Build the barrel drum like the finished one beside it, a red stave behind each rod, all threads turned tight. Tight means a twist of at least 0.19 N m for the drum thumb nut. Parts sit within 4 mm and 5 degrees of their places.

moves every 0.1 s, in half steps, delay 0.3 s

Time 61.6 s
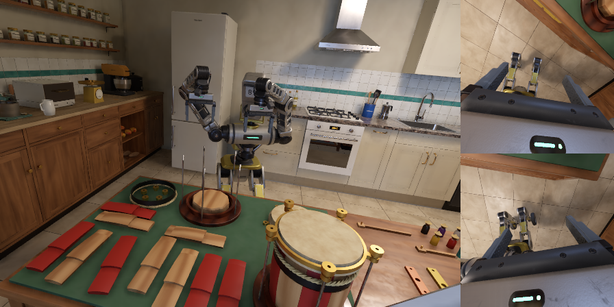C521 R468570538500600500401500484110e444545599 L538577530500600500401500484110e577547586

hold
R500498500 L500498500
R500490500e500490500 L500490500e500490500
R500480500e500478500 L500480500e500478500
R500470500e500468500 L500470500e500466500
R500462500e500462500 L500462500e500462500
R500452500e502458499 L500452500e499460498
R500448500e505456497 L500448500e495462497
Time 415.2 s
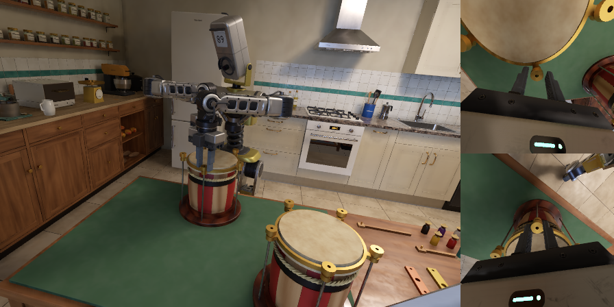C521 R479583486501600500593500538022e418534524 L484584433500600500590500456037e547534469

R500500500502622501500e501484502 L500500500500396500500e498494501
R500500500502622501500 L500502500500396500500
R500500500500622500500 L500500500500396500500
R500500500500622500500e503480505 L500500500500396500500e499492502
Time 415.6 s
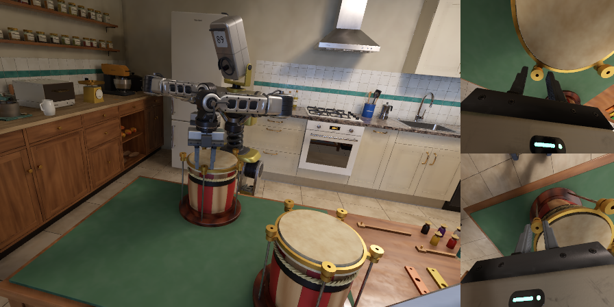C521 R479583486500600500587500451022e418531525 L484584433500600500595500532037e547533469

R502500501500622500500 L500500500500396500500
R502500501500622500500 L500498500500396500500
R502500501500622500500e505478503 L500500500500396500500e499494502
R502500499500622500500 L500500500500394500500
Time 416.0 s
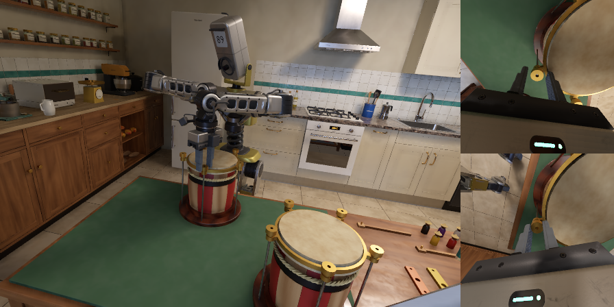C521 R479583486500600500517500401022e419527526 L484584433500600500547500588037e547532470

R501500498500622500500e507476506 L500500500500394500500
R501500498501622498500 L501502498500396500500e499490504
R501500498501624498500 L501500498499396502500
R501500498500624500500e509476506 L500498500499396502500
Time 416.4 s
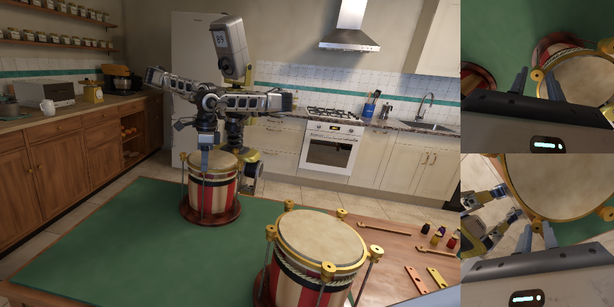C521 R479583486500600500434500425022e420522527 L484583433500600500472500596037e546531470

R501500498500622500500 L502502501500396500500
R501500498500622500500e511472507 L501502498500396500500
R501500498500622500500 L501500498500396500500
R499500498500622500500e514470508 L500500500500396500500e497488503
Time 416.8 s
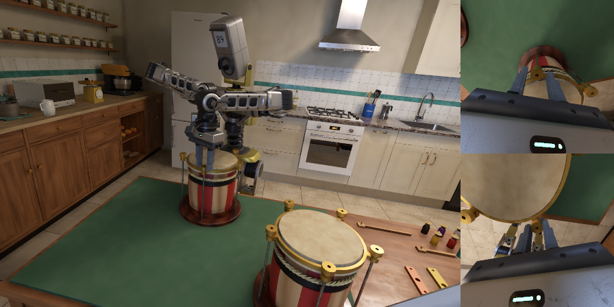C521 R479583486500600500400500505022e422517528 L484584433500600500413500550037e547529470

R499500498500622500500 L500500500500396500500
R499500498500622500500 L498498499500396500500
R498500499500622500500e520468512 L500500500500394500500e499490504
R498500499500614500512 L501502498499394502500
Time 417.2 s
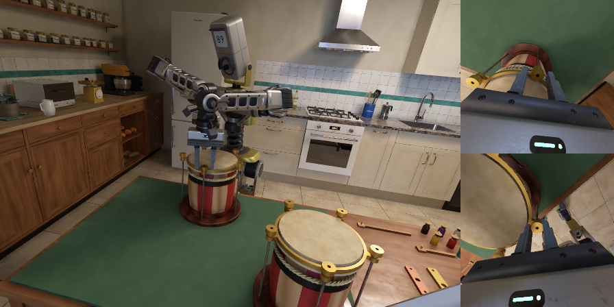C521 R480583486500600500441500581022e424511530 L484584433500600500403500476037e546527471

R498500499500574500500 L501500498499396502500
R500500500500520500500 L500500500500404500463e497490503
R500500500500458500500 L500500500500438500500
R500500500500412500500e486520492 L500500500500484500500
